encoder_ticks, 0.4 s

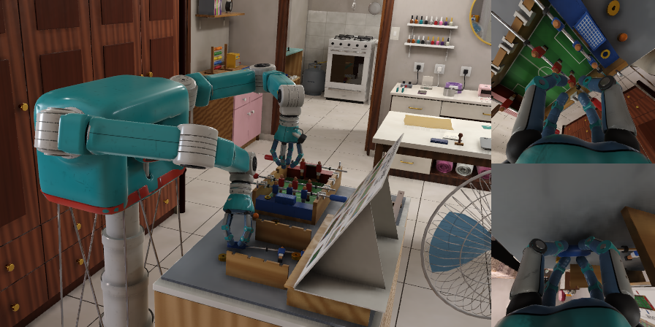R joints 95 5 -98 83 -94 95 -55, 383 -20 29, 16 -48 -86, 85 -38 37, 22, tips 0 -19 121, 20 0 123, 0 16 123, -15 0 122. L joints 73 76 -65 117 -84 89 -31, 403 304 156, 0 0 -100, 3 -100 0, 27, tips 0 20 123, 20 0 123, 0 -20 123, -20 0 123. Torso joints 488. Base. Camera 852 -1131 675, -36 87 -33, 92 39 4
3124,2106,938,2992,981,3128,1421,22,0,-19,121,20,0,123,0,16,123,-15,0,122,2884,2909,1313,3382,1095,3062,1698,27,0,20,123,20,0,123,0,-20,123,-20,0,123,488,0,0,2048

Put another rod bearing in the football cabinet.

3128,2093,956,3011,1011,3149,1499,7,0,1,111,-18,1,93,0,-21,91,18,1,95,2884,2909,1313,3382,1095,3062,1698,27,0,21,123,20,0,123,0,-19,123,-20,0,123,488,0,0,2048
